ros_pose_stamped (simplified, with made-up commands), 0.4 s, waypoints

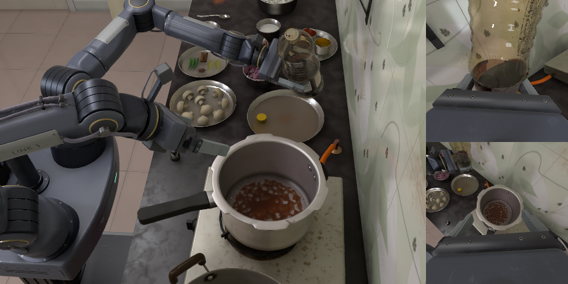R 479 -110 435, 61 39 -69, 67 -72 19, 110. L 703 306 234, 93 -36 -12, -37 -80 -47, 84. Camera 597 -667 1062, -12 65 -75, 99 9 -7
right_pose: {position: {x: 0.4789, y: -0.1098, z: 0.4348}, orientation: {x: -0.842, y: -0.371, z: -0.387, w: 0.061}}
right_gripper: {position: 0.1100}
left_pose: {position: {x: 0.7029, y: 0.3065, z: 0.2343}, orientation: {x: -0.681, y: 0.314, z: -0.660, w: 0.042}}
left_gripper: {position: 0.0841}

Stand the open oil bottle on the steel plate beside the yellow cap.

right_pose: {position: {x: 0.4789, y: -0.1100, z: 0.4348}, orientation: {x: -0.842, y: -0.371, z: -0.387, w: 0.061}}
left_pose: {position: {x: 0.6909, y: 0.3336, z: 0.1951}, orientation: {x: -0.719, y: 0.229, z: -0.653, w: -0.066}}
left_gripper: {position: 0.0818}
